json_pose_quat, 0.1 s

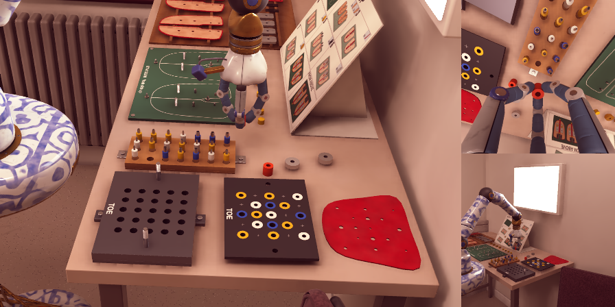R 547 89 96, 0 0 -100, 9 100 0, 14, tips 0 -15 146, 13 7 146, -14 7 146. Base. Camera 513 -882 702, 1 81 -58, 100 1 4
{"arm": {"position": [0.547, 0.089, 0.096], "rotation": [0.002, 0.044, 0.999, 0.002], "gripper": 0.014, "thumb": [0.000, -0.015, 0.146], "index": [0.013, 0.007, 0.146], "middle": [-0.014, 0.007, 0.146]}, "base": [0.000, 0.000, 0.000]}

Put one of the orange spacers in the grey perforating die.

{"arm": {"position": [0.506, 0.060, 0.104], "rotation": [-0.002, 0.040, 0.999, 0.002], "gripper": 0.000, "thumb": [0.000, -0.007, 0.142], "index": [0.002, 0.001, 0.140], "middle": [-0.003, 0.002, 0.141]}}
